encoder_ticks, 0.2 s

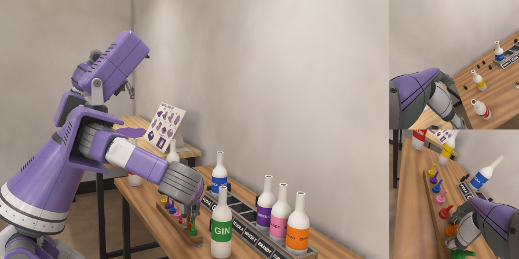R joints 100 61 -105 125 -141 39 -141, 414 -125 51, -1 0 -100, 70 71 -1, 37, tips 15 20 125, 23 72 126, 6 72 125, -10 40 66. L joints 8 82 84 107 93 -114 10, 313 475 467, 0 0 -100, -100 0 0, 96, tips 15 12 123, 23 -106 124, 6 -106 125, -10 -40 66. Torso joints 383. Base. Camera -121 -1278 703, 42 88 -22, 90 -43 2
3188,2739,852,3468,439,2487,447,37,15,20,125,23,72,126,6,72,125,-10,40,66,2137,2976,3001,3269,3108,747,2160,96,15,12,123,23,-106,124,6,-106,125,-10,-40,66,383,0,0,2048

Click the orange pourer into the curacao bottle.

3182,2735,846,3460,423,2478,457,28,15,25,125,23,66,126,7,67,125,-10,40,65,2137,2976,3001,3268,3108,746,2160,96,15,12,123,23,-106,124,6,-106,125,-10,-40,66,382,0,0,2048
